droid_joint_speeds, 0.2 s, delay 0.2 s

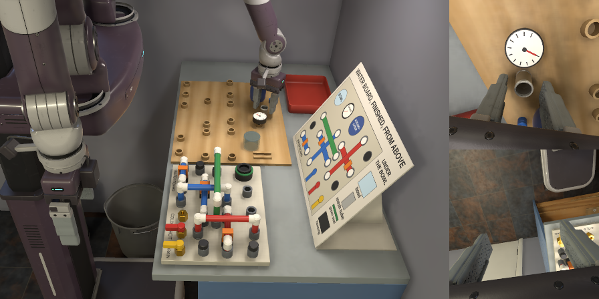R joints 80 15 16 147 -3 1 -77, 95 -381 247, 0 0 -100, 0 100 0, 94. L joints 10 56 41 57 0 26 50, 485 266 49, -1 0 -100, -87 50 1, 45. Torso joints 927. Base. Camera 322 -905 828, 3 77 -63, 100 -1 4

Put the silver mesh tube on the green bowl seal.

[0.00, 0.00, 0.00, 0.00, 0.00, 0.00, 0.00, 0.00, 0.00, 0.03, -0.01, -0.02, 0.00, 0.00, 0.00, 0.53, 0.000, 0.000, 0.000, 0.00]
